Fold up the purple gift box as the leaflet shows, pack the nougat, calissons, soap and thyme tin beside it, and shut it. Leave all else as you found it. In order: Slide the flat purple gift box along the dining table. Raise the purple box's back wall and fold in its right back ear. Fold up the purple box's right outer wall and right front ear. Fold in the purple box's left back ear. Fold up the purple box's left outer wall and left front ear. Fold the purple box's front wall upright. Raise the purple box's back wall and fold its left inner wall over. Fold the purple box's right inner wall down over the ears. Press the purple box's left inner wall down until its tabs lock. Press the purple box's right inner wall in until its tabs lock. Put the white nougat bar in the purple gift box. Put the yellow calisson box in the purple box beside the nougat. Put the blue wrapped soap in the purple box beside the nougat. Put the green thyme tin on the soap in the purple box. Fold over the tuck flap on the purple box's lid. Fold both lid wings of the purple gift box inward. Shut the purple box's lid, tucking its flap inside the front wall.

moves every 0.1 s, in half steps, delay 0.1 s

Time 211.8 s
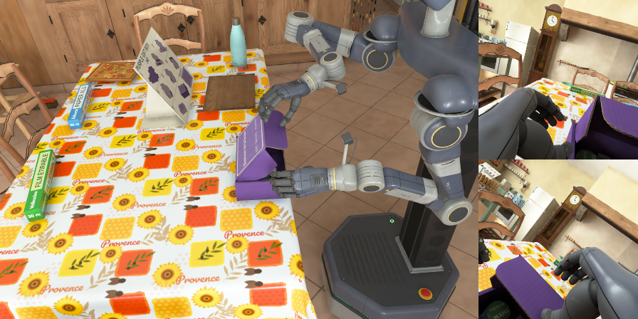C538 R515653490448582475426443465053t515513625i521581626m504581625r488581622l473583609e545622589 L515674451438548563579540547033t515477624i521429625m504429625r488429621l473426609e626707444

R500502498 L465486469455550517500
R500502498500502500500 L440492482457554519500e332492491
R502504496500504500500 L422496492457558521500e341474459
R502504494500506502500t500500499 L416498496455562523500e354458434
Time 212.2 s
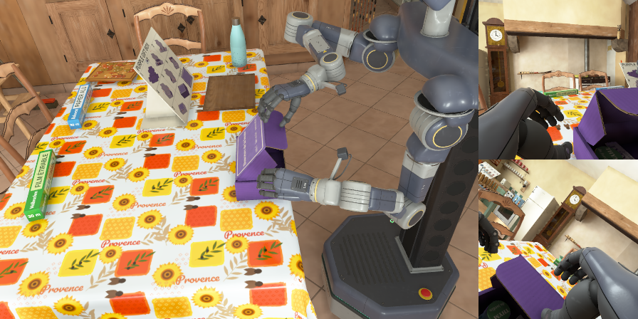C538 R514653490448582476425443466053t515513625i521581626m504581625r488581622l473583609e544622587 L504673446457562566581558498033t515477624i521429625m504429625r488429621l473426609e591706442

R500504496500506502500t500500499 L412500499453566523500e360438430
R500504496500506500500 L412502507453568525500
R500504496500506500500 L417504522455566525500
R500506496500506500500 L423518546461558519500
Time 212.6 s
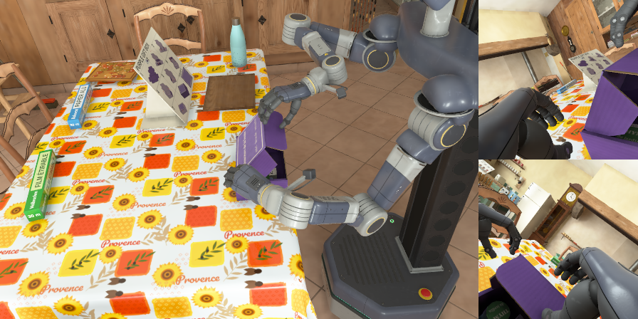C538 R514655489447582479424443469053t514513624i521581626m504581625r488581622l473583609e541622583 L486674446477578558554560441033t515477624i521429625m504429625r488429621l473426609e562689428

R500506496500506500500 L430540582474546513500
R502504496498506500500 L447556608484534510500
R500504496498508500500 L473558615490524508500
R500504496500506502500t501499501 L495548604496518504500
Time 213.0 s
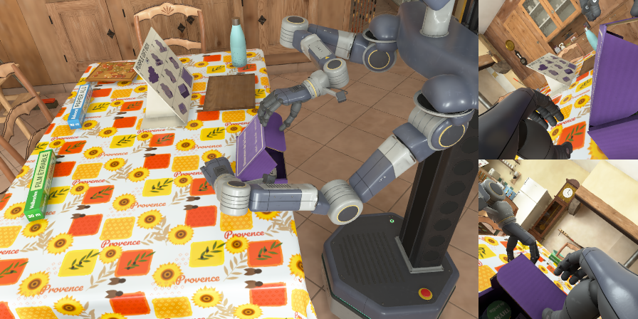C538 R514656488446582481423443473052t514513624i521581626m504581625r488581622l473583609e539623579 L472684464488586549524551417033t515477624i521429625m504429625r488429621l473426609e551679432

R502504496500506502500 L510536582500514502500
R500514492502508498500 L520522557500514502500
R496528484502512492500t502499500e483508461 L533512533500514500500
R493538480502516486500e481514451 L534504515500510500500
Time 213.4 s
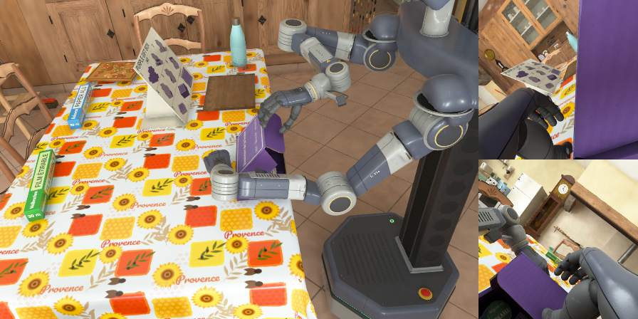C538 R513658486446583485420444477053t514513625i521581626m504581625r488581622l473583609e536624573 L475691480492587549513550414033t515477624i521429625m504429625r488429621l473426609e552681437

R487540482504516484500e485518456
R478538483505516480500
R468536485505514474500i500498500 L502498500
R472534485503512478500t501502501
